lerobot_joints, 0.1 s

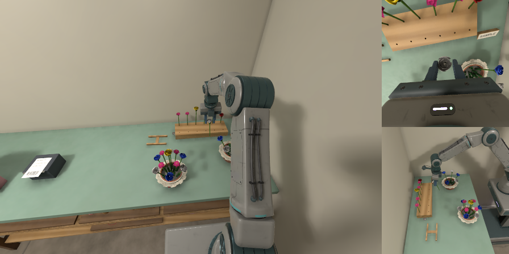R joints 9 38 11 82 -13 56 11, 664 -33 181, 9 -7 -99, -9 -99 6, 35. Torso joints 517. Base. Camera 7 142 735, 74 -7 -67, -10 -100 0
{"j1.pos": 8.9, "j2.pos": 38.3, "j3.pos": 11.0, "j4.pos": 81.9, "j5.pos": -12.8, "j6.pos": 56.1, "j7.pos": 11.0, "grip.pos": 32, "t1.pos": 516.7, "forward.pos": 0.0, "left.pos": 0.0, "turn_left.pos": 0.0}

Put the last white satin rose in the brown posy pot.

{"j1.pos": 14.2, "j2.pos": 38.4, "j3.pos": 11.3, "j4.pos": 80.9, "j5.pos": -12.3, "j6.pos": 61.5, "j7.pos": 2.7, "grip.pos": 27, "t1.pos": 516.7, "forward.pos": 0.0, "left.pos": 0.0, "turn_left.pos": 0.0}
